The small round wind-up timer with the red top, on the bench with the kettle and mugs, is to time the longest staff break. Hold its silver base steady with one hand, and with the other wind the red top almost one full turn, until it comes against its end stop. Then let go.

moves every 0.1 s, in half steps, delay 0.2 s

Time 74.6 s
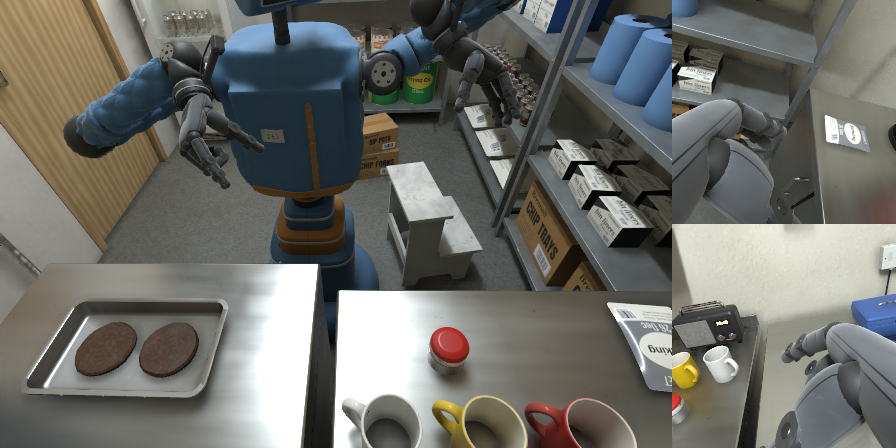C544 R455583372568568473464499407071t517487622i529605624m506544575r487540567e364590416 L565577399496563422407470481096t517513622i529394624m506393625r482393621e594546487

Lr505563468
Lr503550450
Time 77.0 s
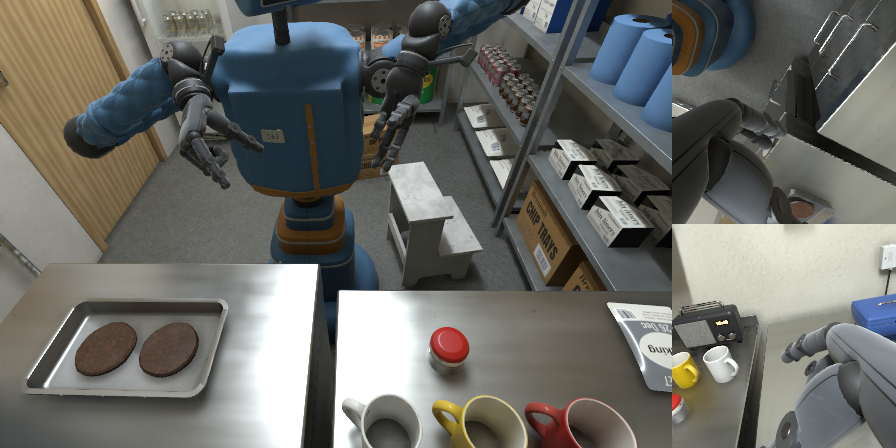C544 R455583372568568473464499407071t517487622i529605624m506544575r487540567e364590416 L515584386456525414525411462096t517513622i529394623m506393625r487460567e593545472

L442456467534462592500
L456452463538460593500
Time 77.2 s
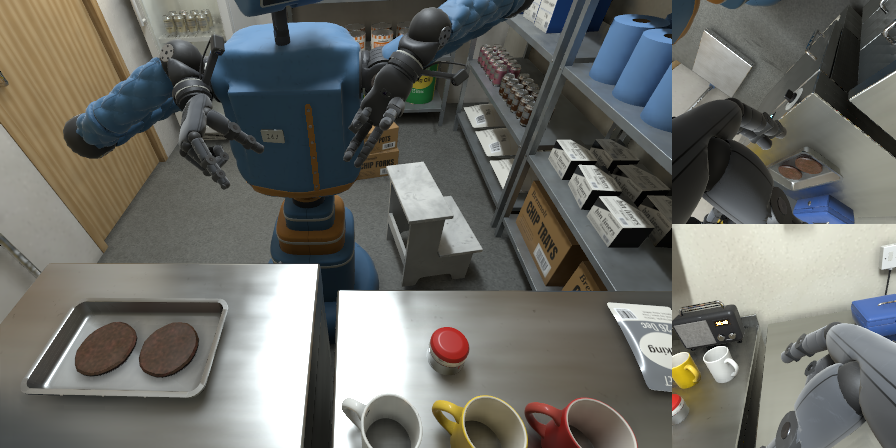C544 R455583372568568473464499407071t517487622i529605624m506544575r487540567e364590416 L507580383461521411558431458096t517513622i529394623m506393625r487460567e592546468

L470452457540460592500
L483454449542460592500
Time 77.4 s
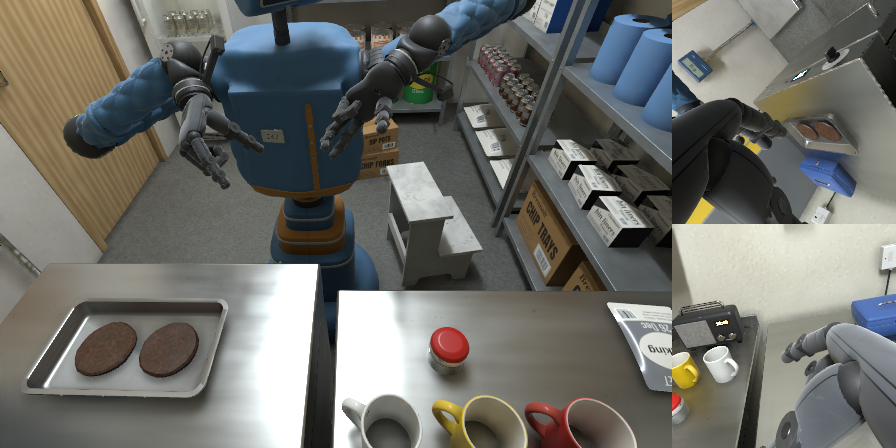C544 R455583372568568473464499407071t517487622i529605624m506544575r487540567e364590416 L503576379466521408579454460096t517513622i529394623m506393625r487460567e592546467

L498458444542460590500
L512464442541460588500
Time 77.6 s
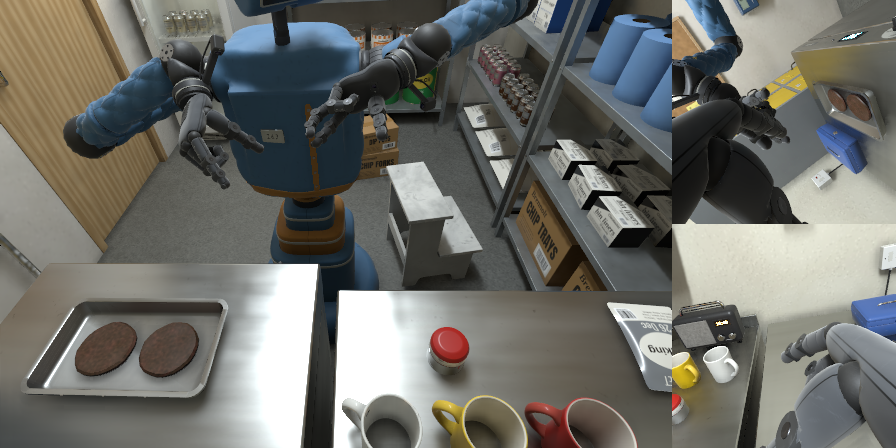C544 R455583372568568473464498407071t517487622i529605624m506544575r487540567e364590416 L500570372474527407596500473096t517513622i529394623m506393625r487460567e591547462

L526470440540458586500e500522466
L536480439537458583500e497516470
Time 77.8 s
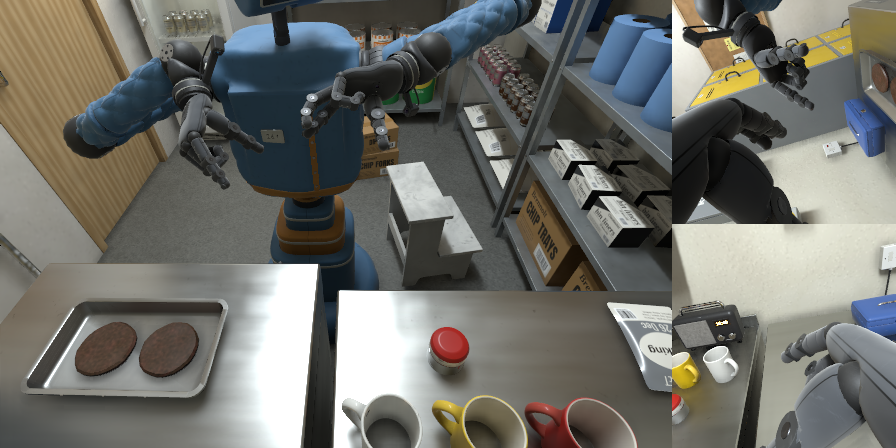C544 R455583372568568473464499407071t517487622i529605624m506544575r487540567e364590416 L502567365478534409593535491096t517513622i529394623m506393625r487460567e592550458

L541490442534460578500e497518470
L548500446533462574500e498520471
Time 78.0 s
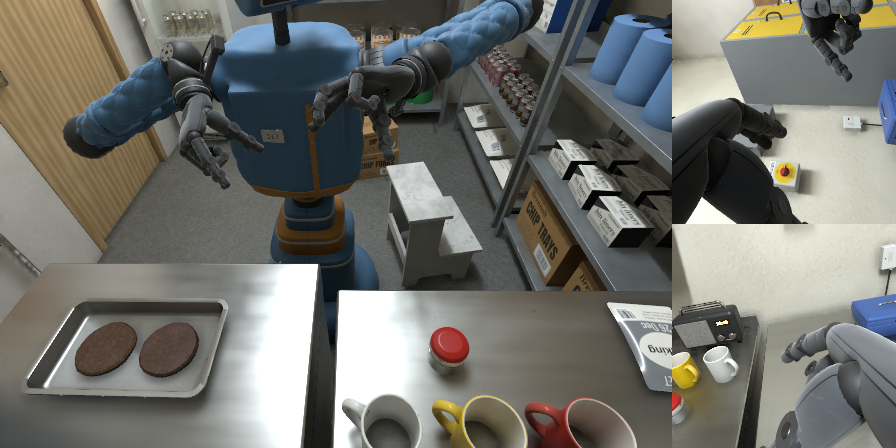C544 R455583372568568473464498407071t517487622i529605624m506544575r487540567e364590416 L505565360480540410582557507096t517513622i529394623m506393625r487460567e592550457

L553506453529462569500
L554514459525462561500
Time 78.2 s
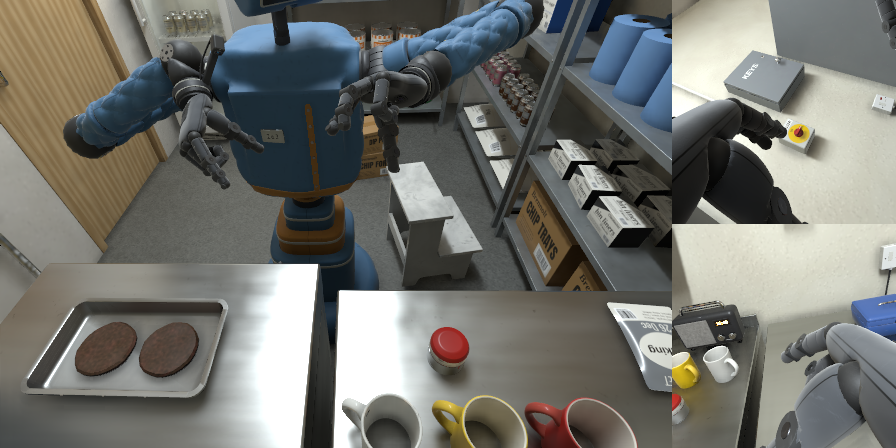C544 R455583372568568473464499407071t517487622i529605624m506544575r487540567e364590416 L510565353481546413559576527096t517513622i529394623m506393625r487460567e591552454

L554518465522464554500
L552522470519468549500
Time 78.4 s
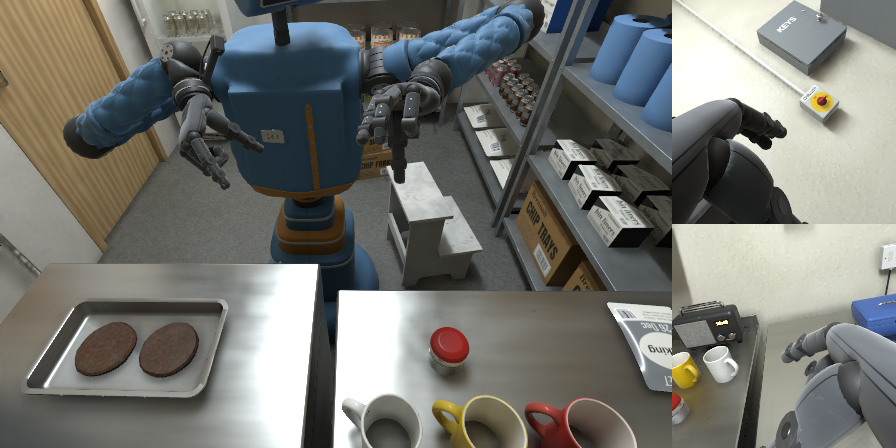C544 R455583372568568473464499407071t517487622i529605624m506544575r487540567e364590416 L518568347481552417527584546096t517513622i529394623m506393625r487460567e591555450

L546524478515470542500
L541522484512472534500
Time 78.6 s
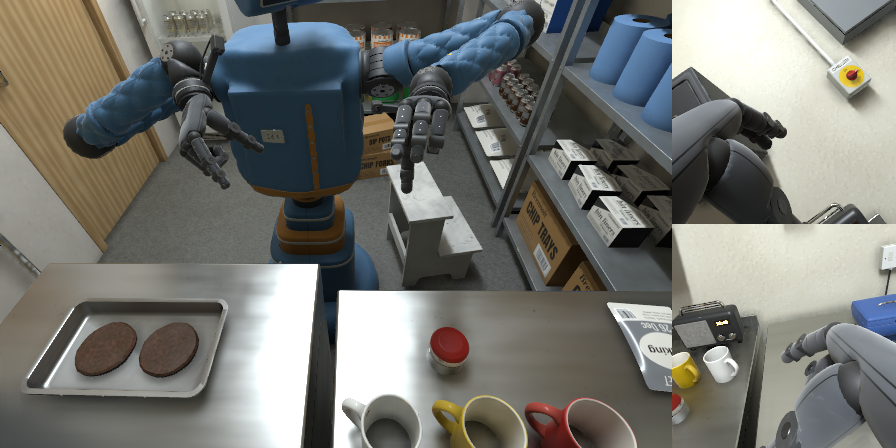C544 R455583372568568473464499407071t517487622i529605624m506544575r487540567e364590416 L522570344481554418509584553096t517513622i529394623m506393625r487460567e591556449

L534518488511476528500
L527516492509482522500
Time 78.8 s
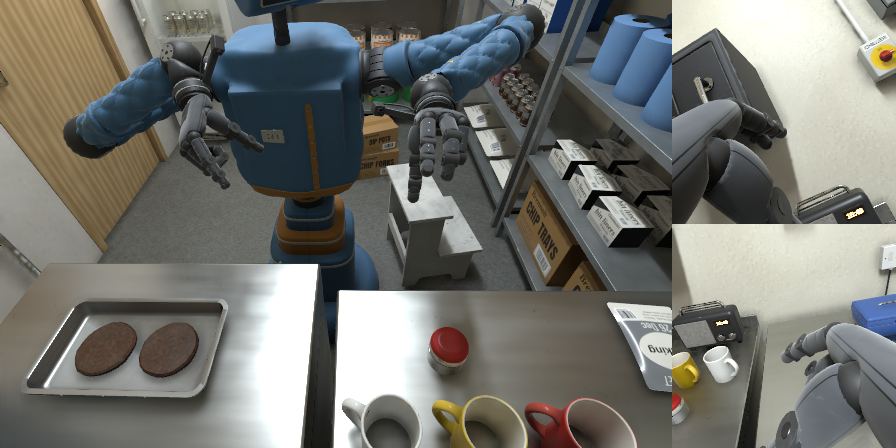C544 R455583372568568473464499407071t517487622i529605624m506544575r487540567e364590416 L527573341481556419490581558096t517513622i529394623m506393625r487460567e591558448

L520512496507486515500
L513508500503492510500
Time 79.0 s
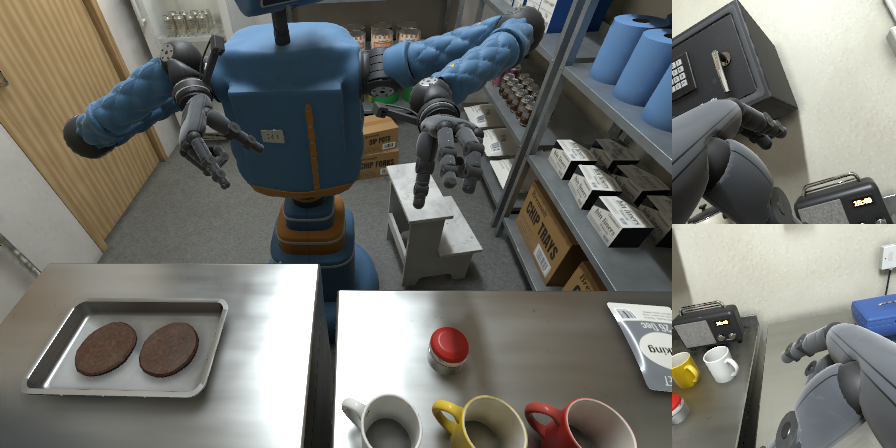C544 R455583372568568473464499407071t517487622i529605624m506544575r487540567e364590416 L531575340482557420477577560096t517513622i529394623m506393625r487460567e591558447

L505500503501496504500
hold
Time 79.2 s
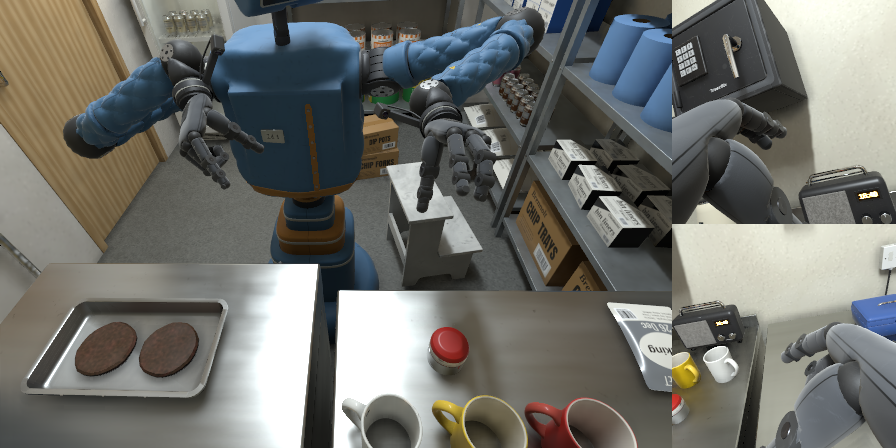C544 R455583372568568473464499407071t517487622i529605624m506544575r487540567e364590416 L533577339483558420470574560096t517513622i529394623m506393625r487460567e591559446

L497496503
hold
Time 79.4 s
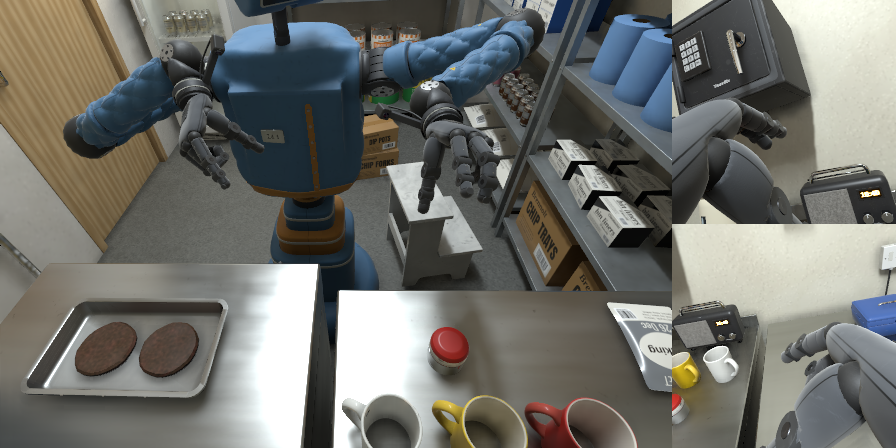C544 R455583372568568473464499407071t517487622i529605624m506544575r487540567e364590416 L534577339483558421469573560096t517513622i529394623m506393625r487460567e591559446

hold
hold
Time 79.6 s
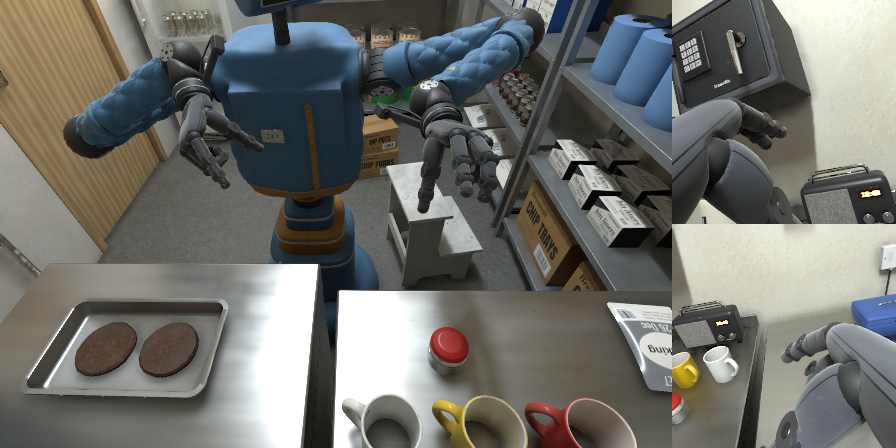C544 R455583372568568473464499407071t517487622i529605624m506544575r487540567e364590416 L534577339483558420469573560096t517513622i529394623m506393625r487460567e591559446

L499496502
L497494505
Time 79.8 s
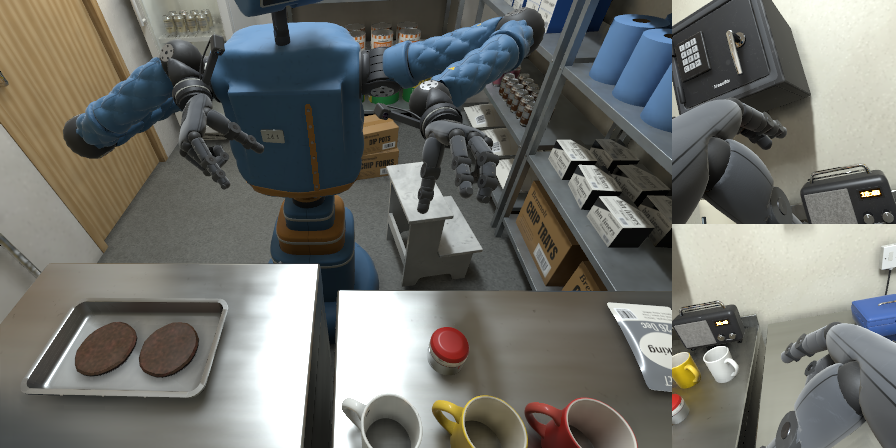C544 R455583372568568473464499407071t517487622i529605624m506544575r487540567e364590416 L534577339483558420469573560096t517513622i529394623m506393625r487460567e591559446

hold
hold
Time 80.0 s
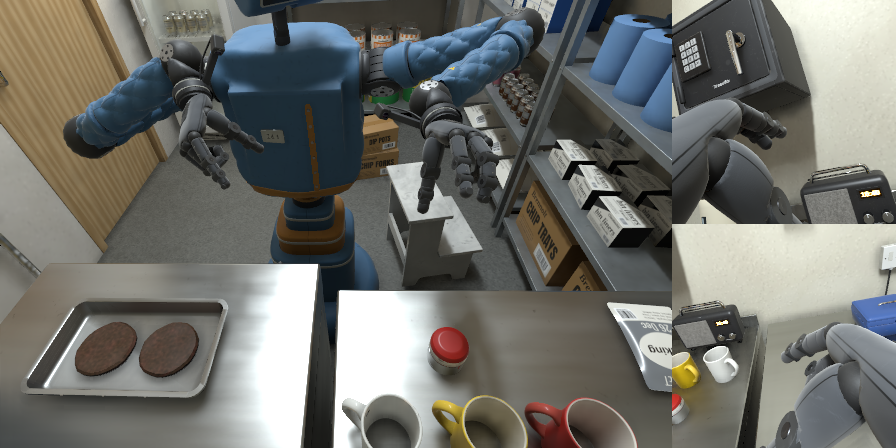C544 R455583372568568473464499407071t517487622i529605624m506544575r487540567e364590416 L534577339483558421469573560096t517513622i529394623m506393625r487460567e591559446

L499496502
hold
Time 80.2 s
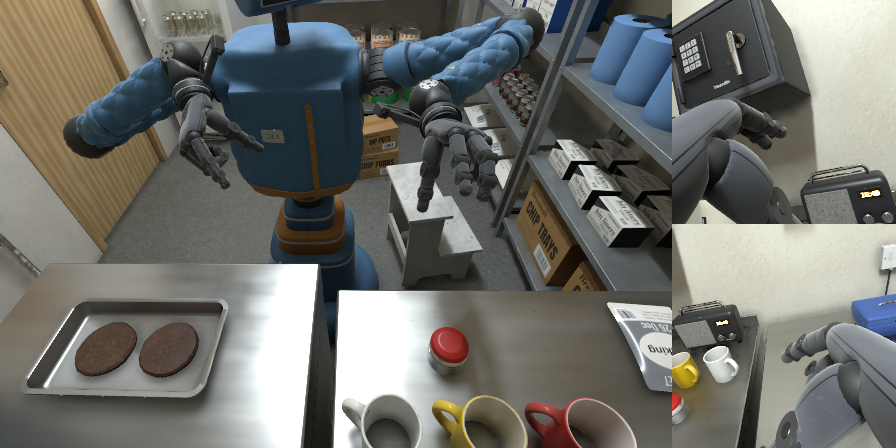C544 R455583372568568473464499407071t517487622i529605624m506544575r487540567e364590416 L534577340483558420469573560096t517513622i529394623m506393625r487460567e591559446

hold
R498506501e498506499 L499504502e498508494
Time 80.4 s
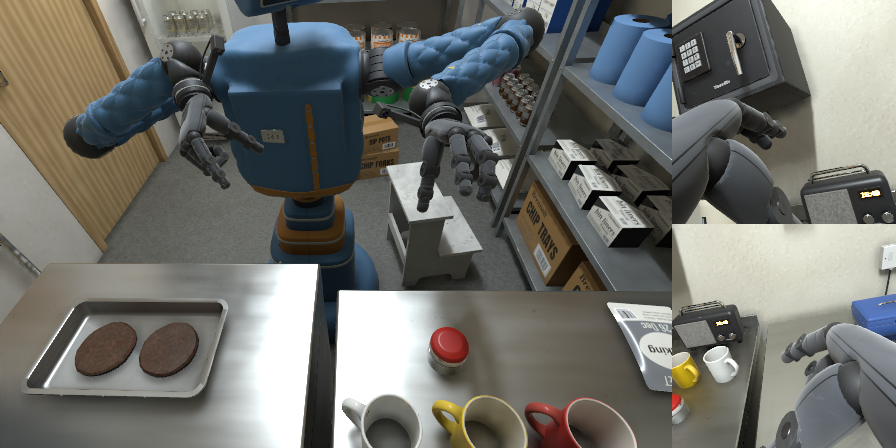C544 R455583372568568473464499407071t517487622i529605624m506544575r487540567e364590416 L534577339483558421469573560096t517513622i529394623m506393625r487460567e591559446

R498522501e494516495 L498522501e499524490
R498538499e493530492 L498538499e500540487
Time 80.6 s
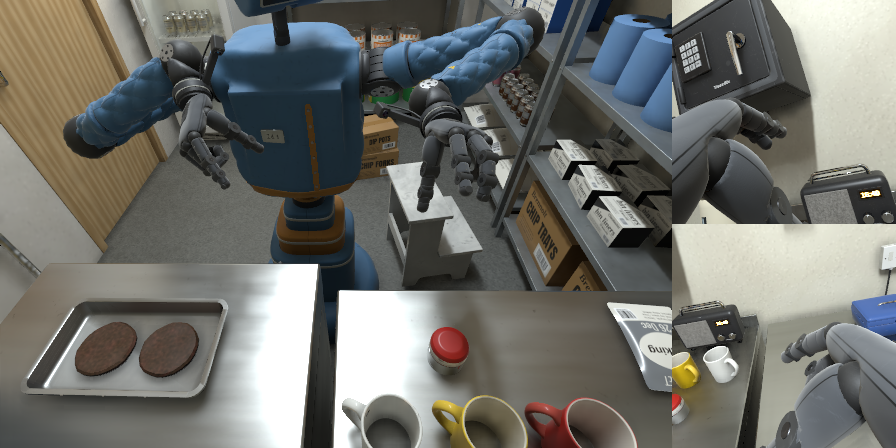C544 R455583372568568473464498407071t517487622i529605624m506544575r487540567e364590416 L534577339483558420469573560096t517513622i529394623m506393625r487460567e591559446

R498548499e493540490 L498548499e503548489
R498550501e495544489 L498552501e505552488
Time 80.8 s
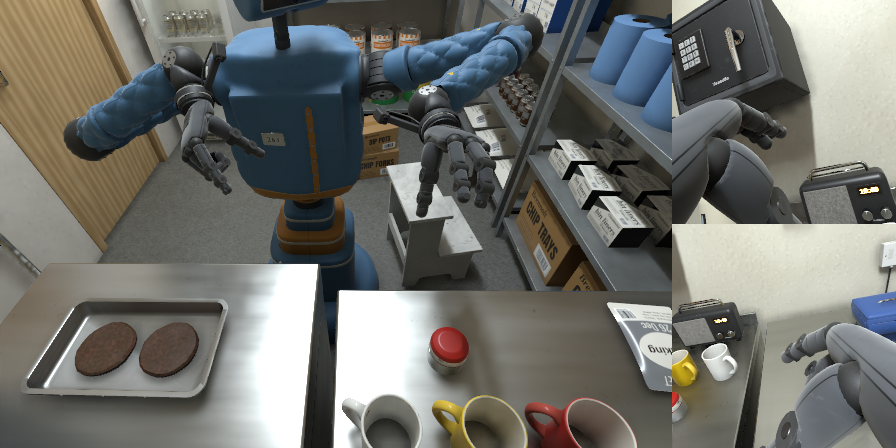C544 R455588371568568473464499407071t517487622i529605624m506544575r487540567e363593415 L533582339483558421469573560096t517513622i529394623m506393625r487460567e591564445

R499542504500500500500e497540489 L499544502500500500500e505548490
R499536504e497536489 L499534504e503542491
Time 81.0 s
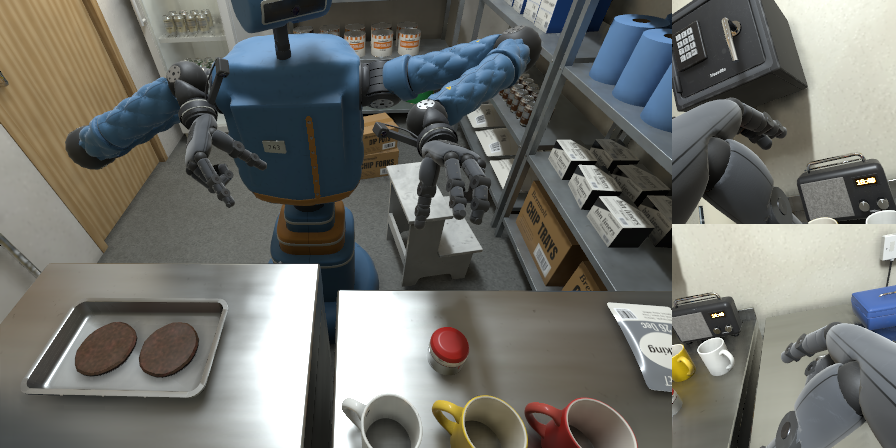C544 R455594371568568473464499407071t517487622i529605624m506544575r487540567e362598414 L533589339483558421469573561096t517513622i529394623m506393625r487460567e592570444

R499532504e498532488 L499528504e502536493
R499526504e498530486 L499526504e503536495
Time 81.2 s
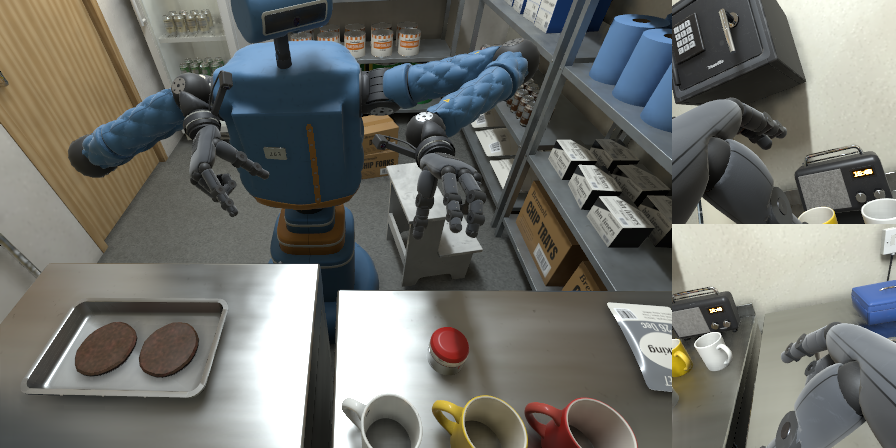C544 R455599371568568473464499407071t517487622i529605624m506544575r487540567e362602412 L534593339483558421469573561096t517513622i529394623m506393625r487460567e593575443

R498514507e500522487 L498514507e503530497
Re500508494 L498500507e499512498
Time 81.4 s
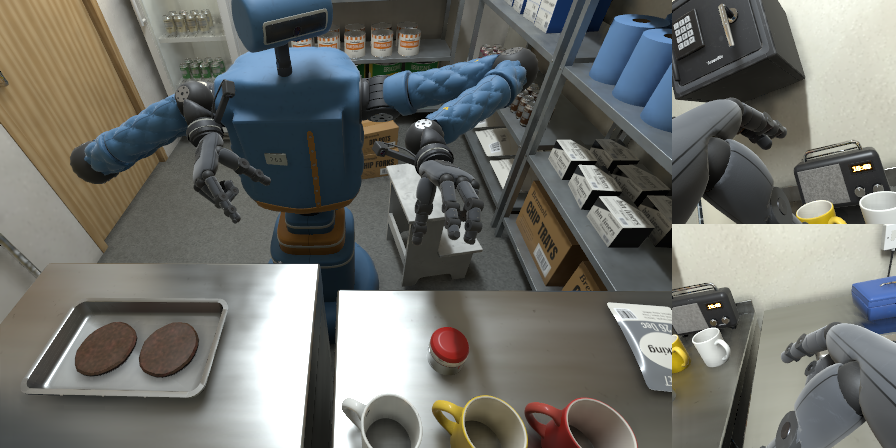C544 R455602371568568473464499407071t517487622i529605624m506544575r487540567e362605411 L534596339483558421469573561096t517513622i529394623m506393625r487460567e593579443

R500494506
hold
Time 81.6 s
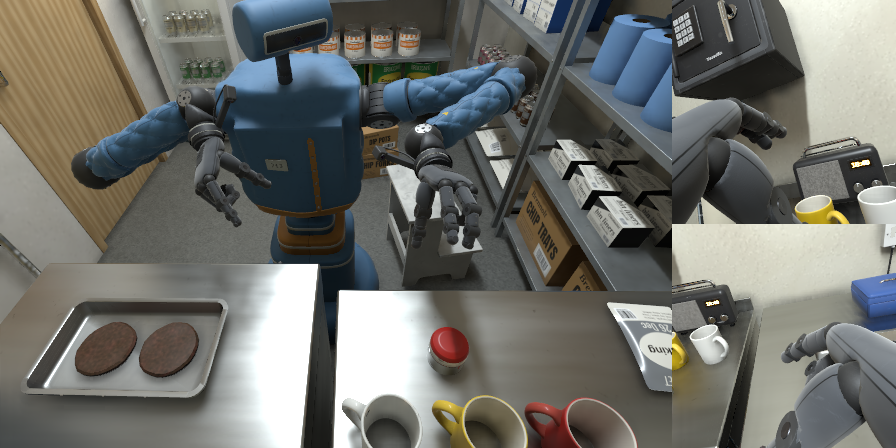C544 R455603371568568473464499407071t517487622i529605624m506544575r487540567e362606410 L533597339483559421469573561096t517513622i529394623m506393625r487460567e594580443

L498500501500500500500
L500500500
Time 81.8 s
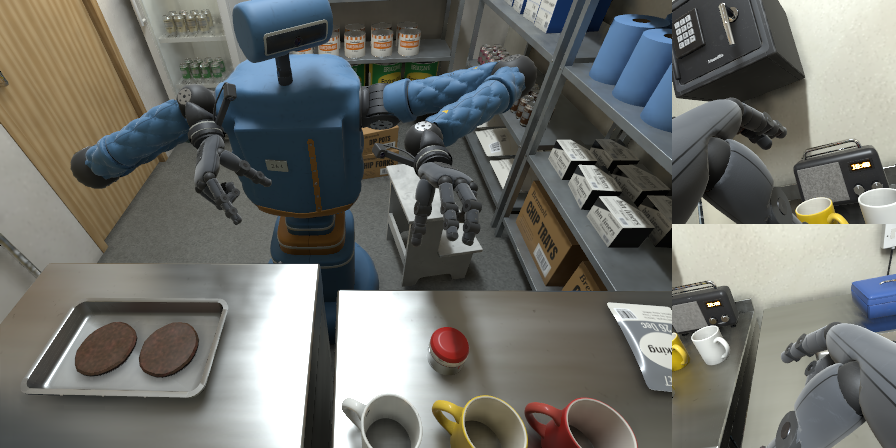C544 R455602372568568473464499407071t517487622i529605624m506544575r487540567e362605410 L533596340483558421469573560096t517513622i529394623m506393625r487460567e594580444

R503500497t500505501i499490501 L499500498502500499500t500495501i500504501m500505500
R516502489499498498500t500510502 L500502494508498500500t500490502i499510501m500511500
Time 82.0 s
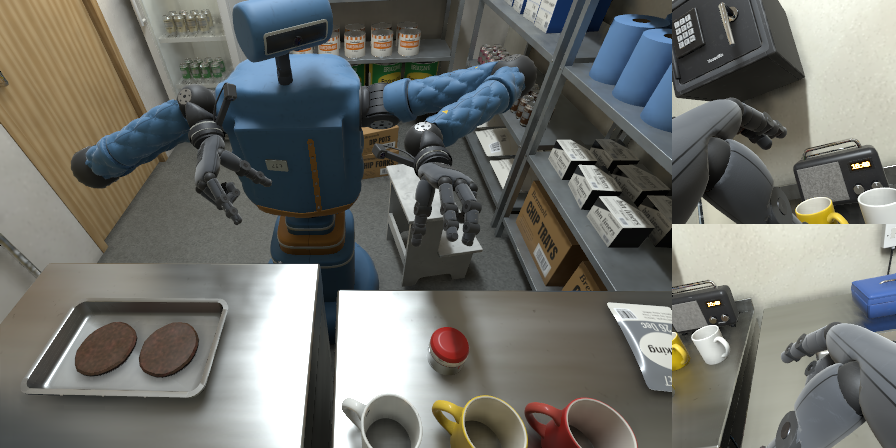C544 R455603372568568473464499407071t517487622i529605624m506544575r487540567e362606410 L533597339483558421469573560096t517513622i529394623m506393625r487460567e594580444

R531506478499496496500t500509501i499492501 L502508487514496498500t500487502i499507501m500512500
R545512468501494496500 L504514480520496498500t500490501i500505500m500505500
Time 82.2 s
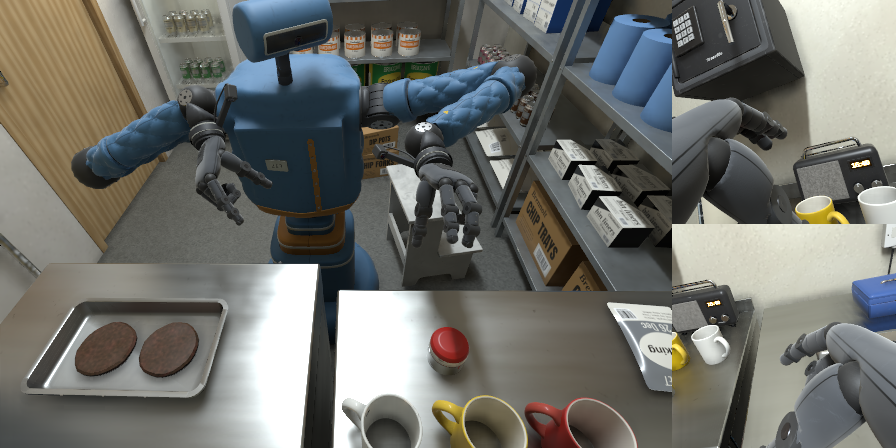C544 R457603370568568473465499406062t517492623i528596625m506544575r487540567e363606409 L534597339484561422468572562093t517509623i528400625m506399625r487460567e593579443

R555516461501494496500t500506501i499492501m500500499r500500499 L507518475527494498500i500505500m500504500
R564522456501492496500t500502500i500499500 L508520470530492497500t500500501i500503500r500500499
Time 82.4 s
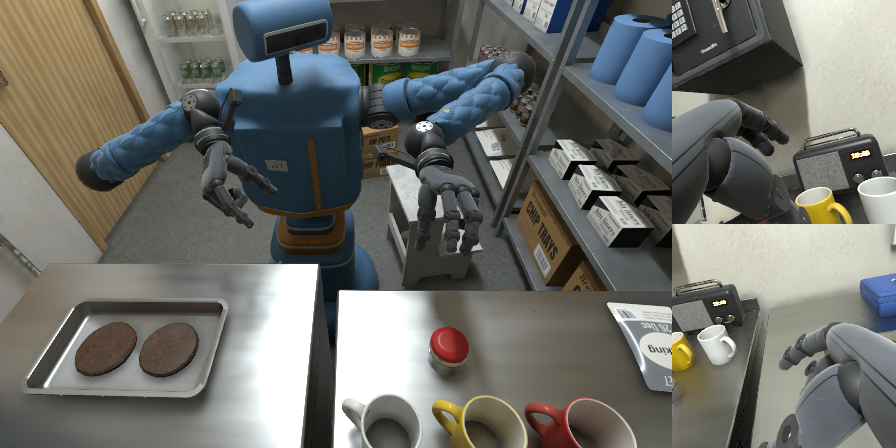C544 R462604367570567475467500406056t517497623i528594625m506544575r487540567e367607408 L534600336485567427468567567081t517501624i528403625m506405625r487460567e591577442

R569526452500492494500 L507522469532492497500t500509498m500501500r500500499
R571530452500492494500 L507526469534492496500t500504498i500501500m500501500r500500501
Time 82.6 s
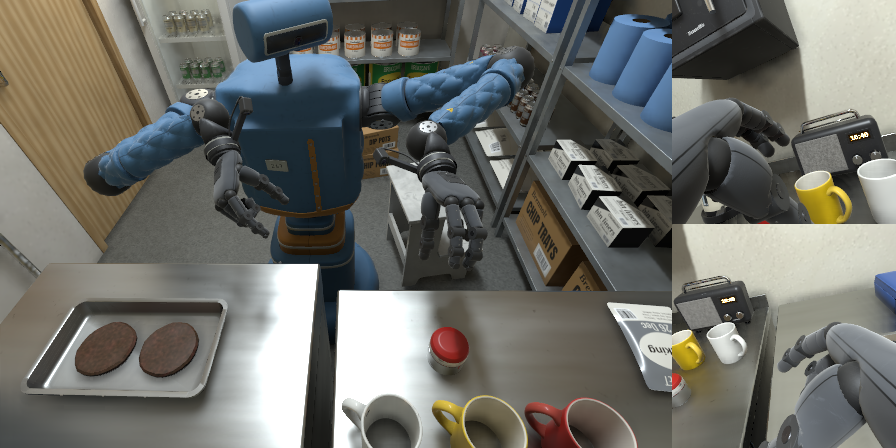C544 R469607362572566478470501405051t517500624i528590625m506544575r487540566e372609405 L536602333488575435466559574076t517498625i528407625m506406625r487460567e587573439

R570534454502492493500m500500501 L508528470534490496500t500500499r500500501
R569538458502492493500 L506528471532490497500t500497500
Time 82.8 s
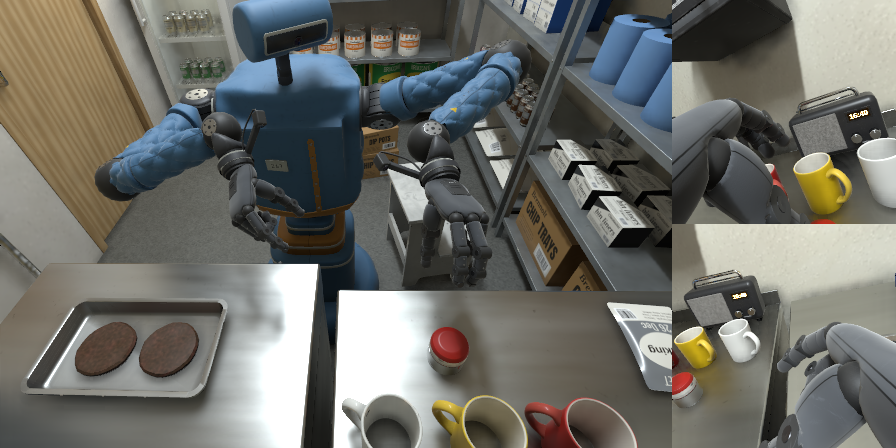C544 R478610356574565481473502404053t517499624i528593625m506544574r487540566e379611403 L537606329491583445465549580081t517504624i528406625m506406625r487460566e583569436

R570542460500492494500 L505530474532492497500t500496501i500502500m500503500r500500499e459500454
R568548463500492494500 L505532475533492498500t500485501i499508500m500508499r500500497e466518448
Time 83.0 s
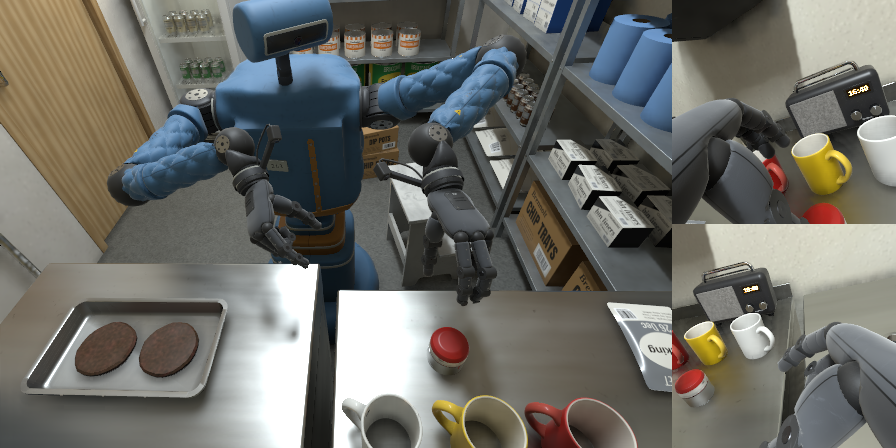C544 R486615351576563484476504403053t517499624i528593625m506544575r487540566e385614402 L538610326494590456462539584078t517502624i528407625m506407625r487460567e577566432

R567552465500492494500 L505536475533492498500t500499500i500501500m500500501r500500499e465524446
R564556470500492492500 L502534479532492497500t500502499i500497500m500497500r500500501e460528443
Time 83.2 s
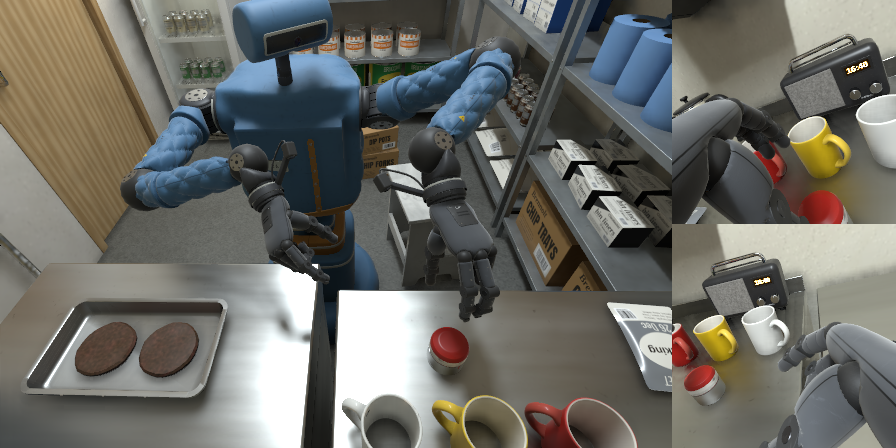C544 R494621346577562487480505402053t517499624i528593625m506544575r487540566e391617401 L539614323496595468460528587070t517497625i527410625m506411624r487460566e574568427

R556556477500492492500 L501534483532492497500t500506499e461534445
R547552482500494494500 L500532487529494498500e461528453
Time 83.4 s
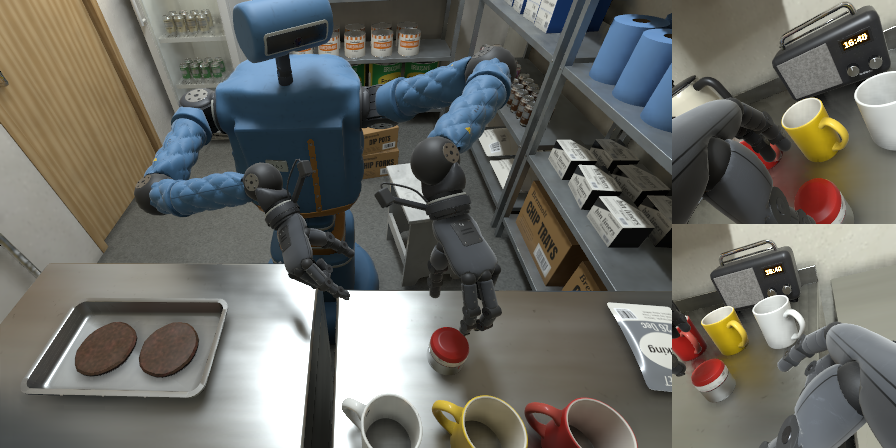C544 R499625344579561489482505402053t517499624i528593625m506544575r487540566e395619401 L539617322497597477458519589068t517495625i527411625m506410625r487460565e572569424

R536544487501496496500 L500526492520494498500m500499500e465524460
R525532494501498498500 L499518496514496498500e475522472
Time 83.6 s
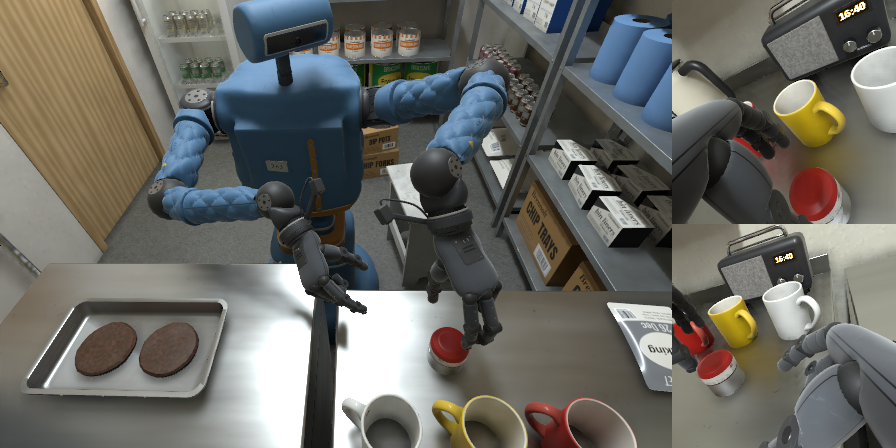C544 R507633340581558492486506401053t517499624i528593625m506544575r487540566e402624401 L540623320499600492455506589075t517499624i528408625m506408624r487460567e566573417

R514518498499498498500 L498510501510498497500e481518479
R504506501
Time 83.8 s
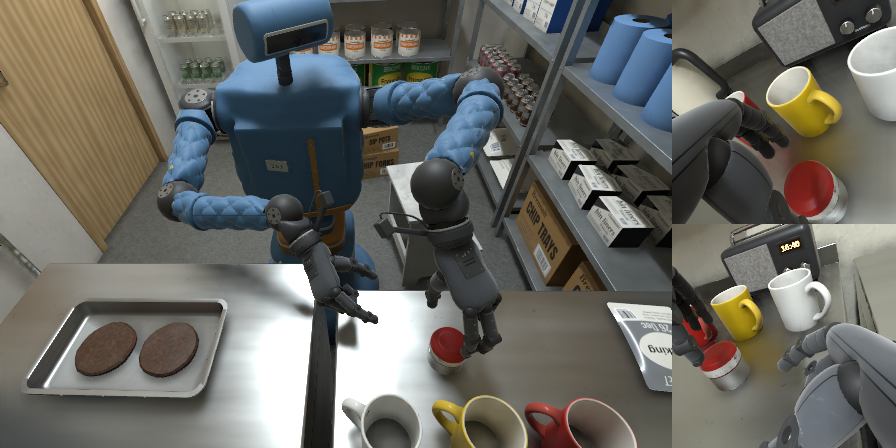C544 R510637339582558493487507401053t517499624i528593625m506544575r487540566e405626402 L540625319499600498454501589075t517499624i528408625m506407624r487460567e564575414

L499496502
hold
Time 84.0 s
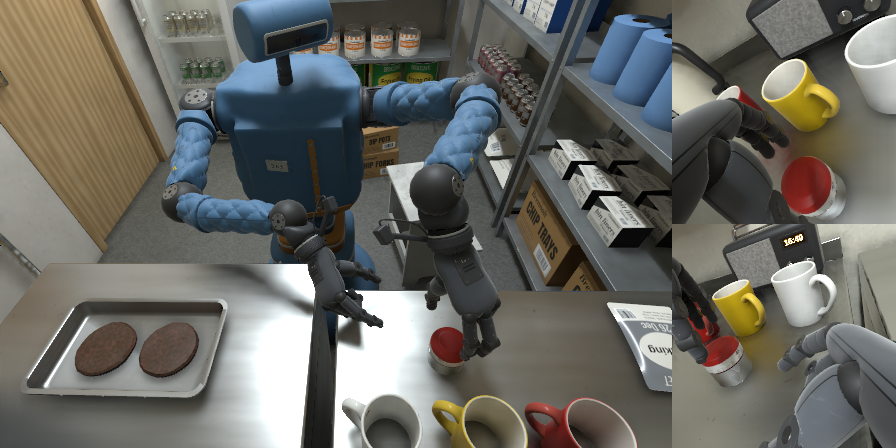C544 R511638339582557494488507401053t517499624i528593625m506544575r487540566e406626402 L540626319500600500454500589075t517499624i528408625m506407625r487460567e563576413

hold
hold
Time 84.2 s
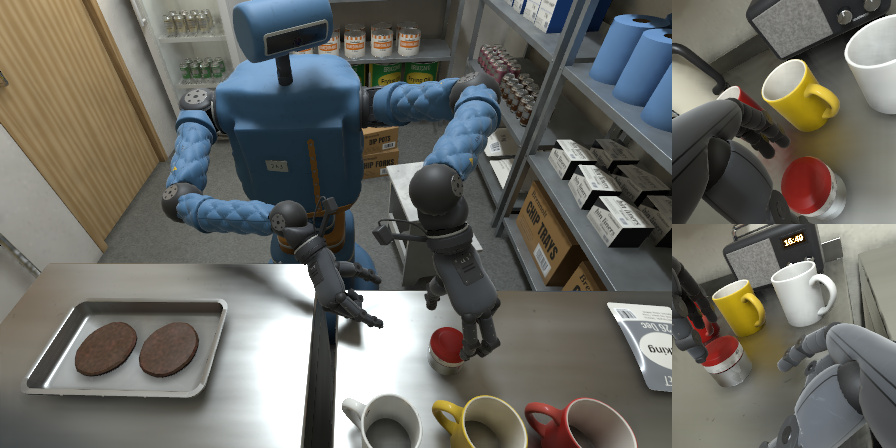C544 R511638339582557494488506401053t517499624i528593625m506544575r487540566e406626402 L540626319500600500454500589075t517499624i528408625m506407625r487460567e563576413

hold
R495494504
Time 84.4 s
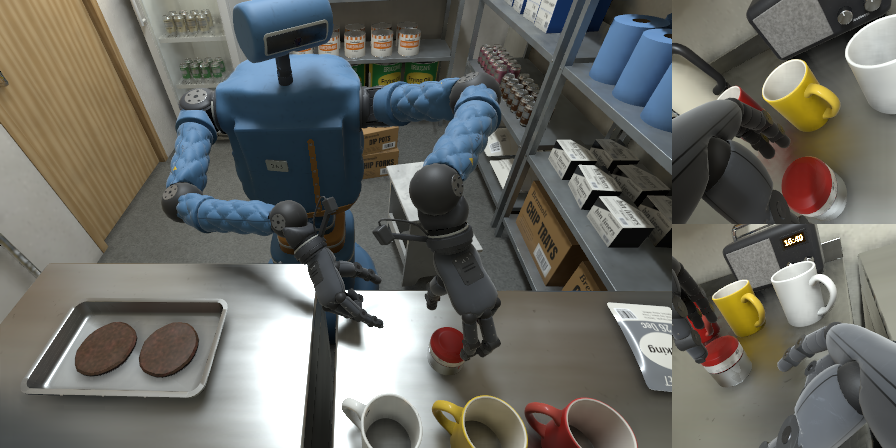C544 R511638339582557494488506401053t517499624i528593625m506544575r487540566e406626402 L540626319500600500454500589075t517499624i528408625m506407625r487460567e563576413

hold
hold
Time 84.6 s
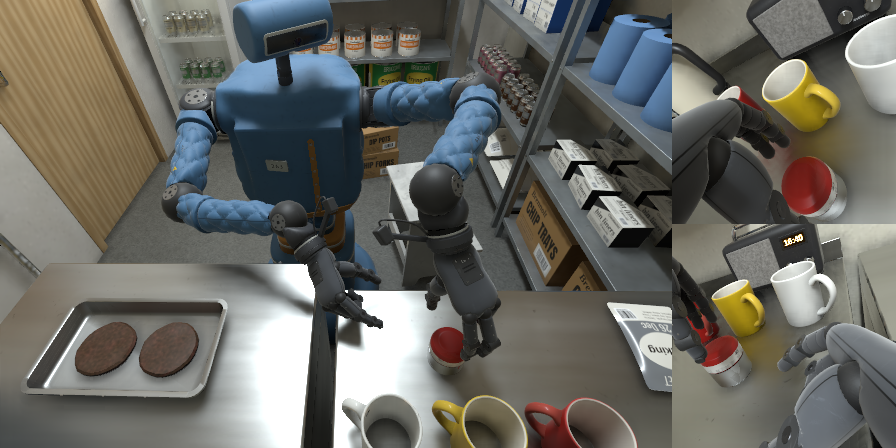C544 R511638339582557494488507401053t517499624i528593625m506544575r487540566e406626402 L540626319500600500454500589075t517499624i528408625m506407625r487460567e563576413

hold
L499500498
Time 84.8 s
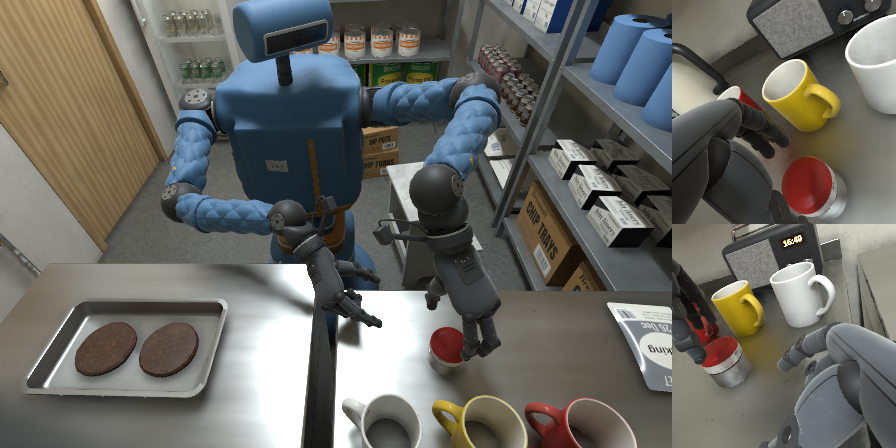C544 R510638339582557494488507401053t517499624i528593625m506544575r487540566e406626402 L540626319500600500454500589075t517499624i528408625m506407625r487460567e563576413

L500504494t500496500i500502500m500503500r500500499
L500510494t500499500m500502500r500500499e493522483
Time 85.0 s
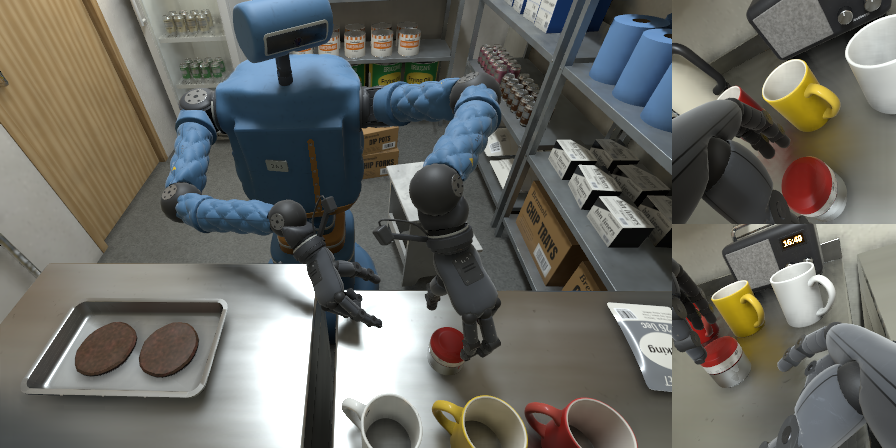C544 R510638339582557494488507401053t517499624i528593625m506544575r487540566e406626402 L540626319500600500454500589075t517499624i528408625m506407625r487460567e563576413

L499516496t500496500i500502500m500502500
L499522498t500489500i500505500m500506499r500500498
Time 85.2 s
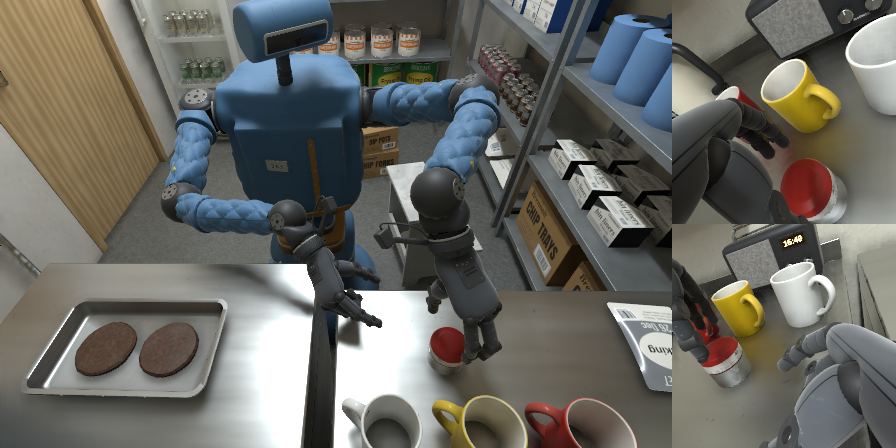C544 R510638339582557494488507401053t517499624i528593625m506544575r487540566e406626402 L540627318500600500454500589072t517497624i528409625m506409625r487460566e563578412

L500524500500500500500t500501500i500500499m500500501r500500501
L499524502t500504500i500499500m500498501
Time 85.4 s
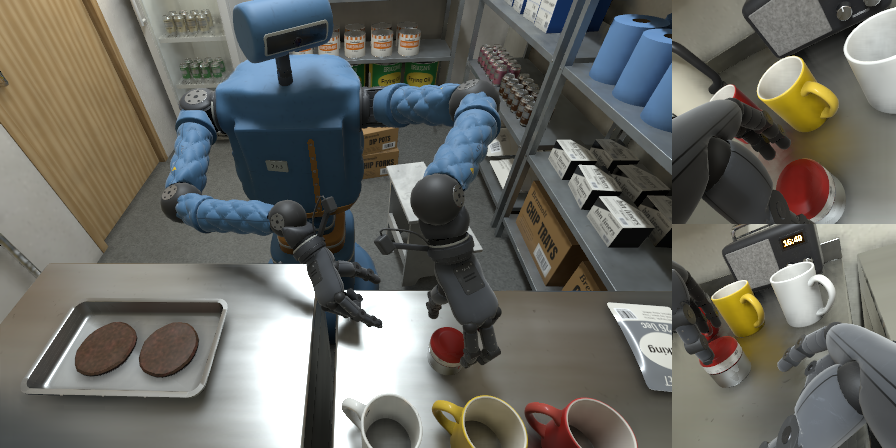C544 R511638339582557494488507401053t517499624i528593625m506544575r487540566e406626402 L540629317500600500454500589070t517496624i528410625m506410624r487460566e563579412

L499520502t500500499i500503500m500503500
L499514502t500490499i499506500m500510499
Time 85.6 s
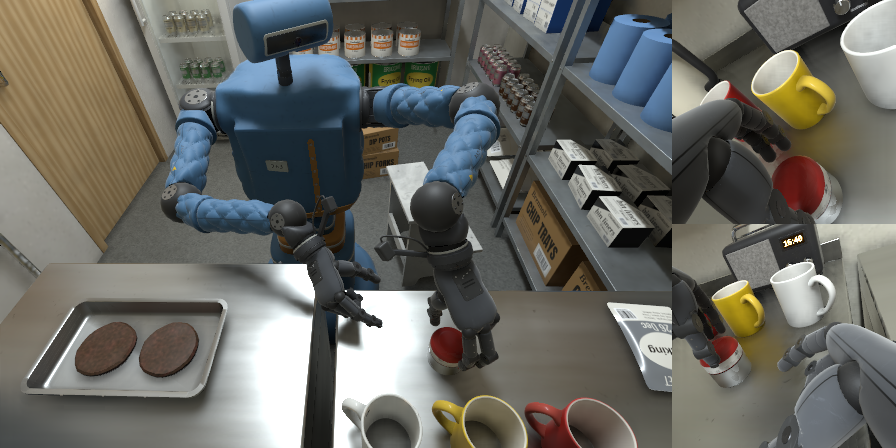C544 R511638339582557494488507401053t517499624i528593625m506544575r487540566e406626402 L540633317500600500454500589069t517495624i527410624m506410625r487460566e563581411

L499508502t500490500i499510500m500511500
L497502503500498500500t500496500i500504500m500502500r500500499
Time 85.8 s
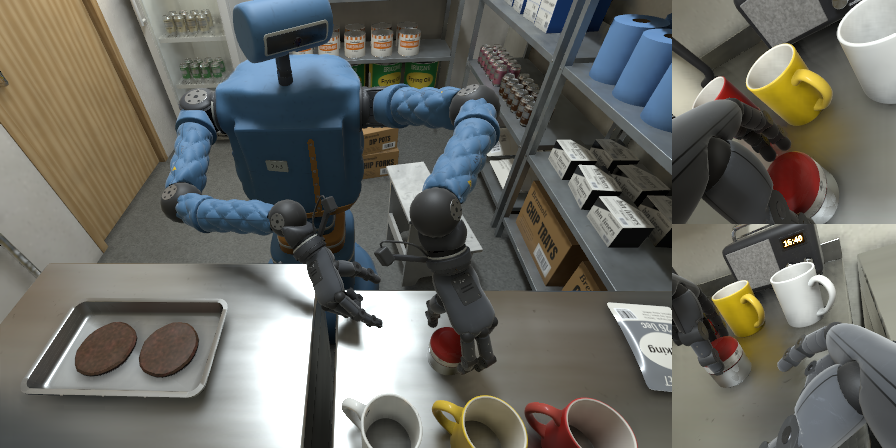C544 R511638339582557494488507401053t517499624i528593625m506544575r487540566e406626402 L540635317500600500453500589060t517491623i527414625m506415625r487460567e564581411

Lt501490500i500505500m500504499r500500497
Lt501482498i499508499m500507498
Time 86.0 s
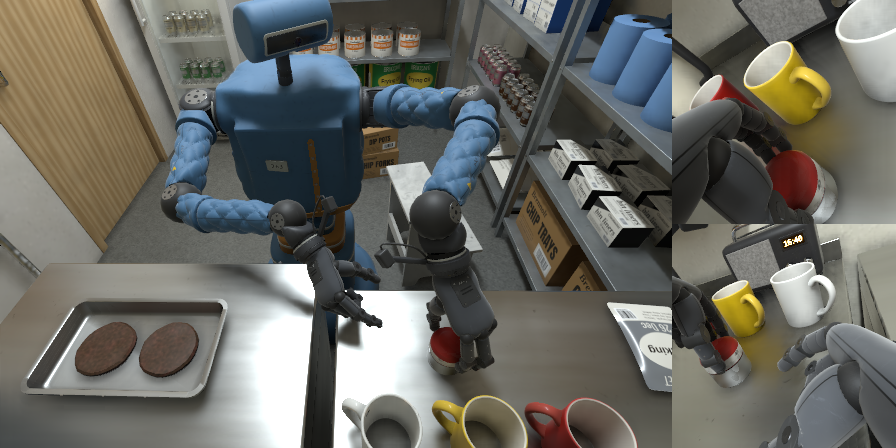C544 R511638339582557494488506401053t517499624i528593625m506544575r487540566e406626402 L540636317500600500453500588057t517490623i527417625m506417625r487460567e564581411

Lm500508498r500500497
Lt501481498i499510500m500510499r500500497
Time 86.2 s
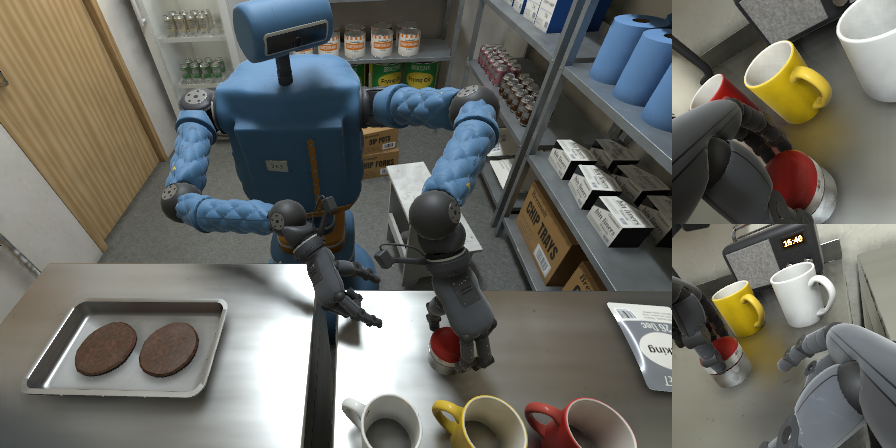C544 R510638339582557494488506401053t517499624i528593625m506544575r487540566e406626402 L540636317500600500453500588055t517489624i527417624m506417624r487460564e563581411

Lr500500497
L499498502r500500497
